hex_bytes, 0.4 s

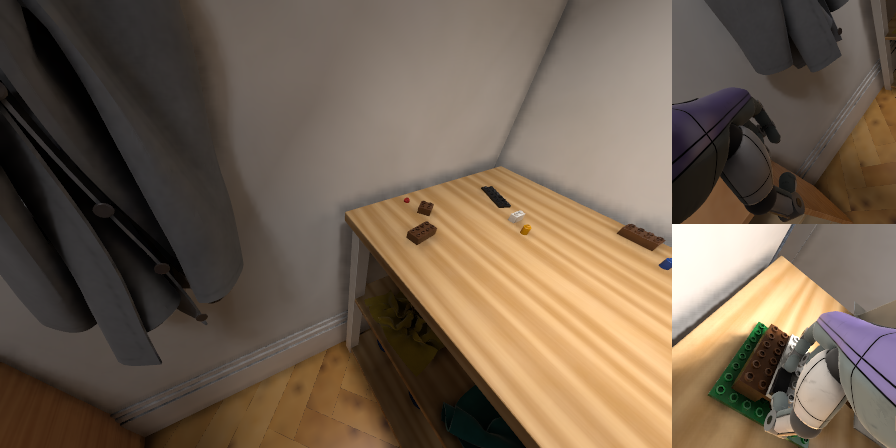R 747 355 95, 0 100 0, 46 0 -89, 16, tips 18 25 107, 18 66 108, 6 45 63, -10 43 56. L -450 291 -92, 0 100 0, 0 0 -100, 23, tips 17 -20 106, 17 -74 107, 6 -43 74, -10 -40 66. Base. Head 0 40. Camera 394, 0 64 77, 100 0 0

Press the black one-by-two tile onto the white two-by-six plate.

8047FD7D0800800800CF37FE78C8257F7881832800800800800800800800800800800800800C29800800800800800800800800800800800800800800800800800
